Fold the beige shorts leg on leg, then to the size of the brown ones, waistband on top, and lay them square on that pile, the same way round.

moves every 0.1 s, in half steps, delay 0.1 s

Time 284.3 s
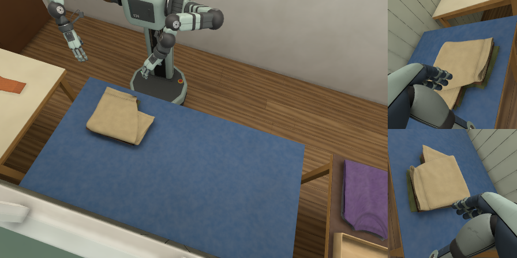C566 R379728457511598518531514406080t512490603i518589604m503589605r489591602e343667536 L467728432501598521578486561081t512510603i518410604m503411605r489410602e540683473

hold
hold
hold
hold
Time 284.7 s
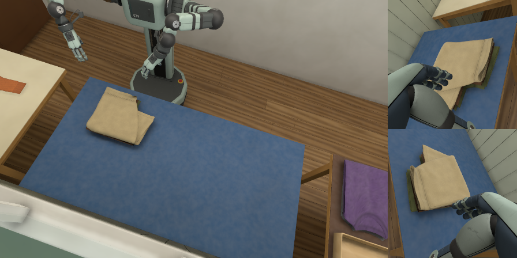C566 R378728457511598518531514406080t512490603i518589604m503589605r489591602e343667536 L467728432501598521578486561081t512510603i518410604m503411605r489410602e540683473

hold
hold
hold
hold
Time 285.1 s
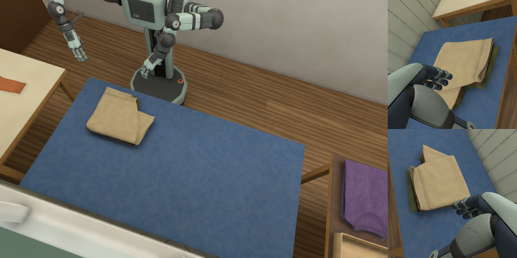C566 R378728457511598518531514406080t512490603i518589604m503589605r489591602e343667536 L467728432501598521578486561081t512510603i518410604m503411605r489410602e540683473

done
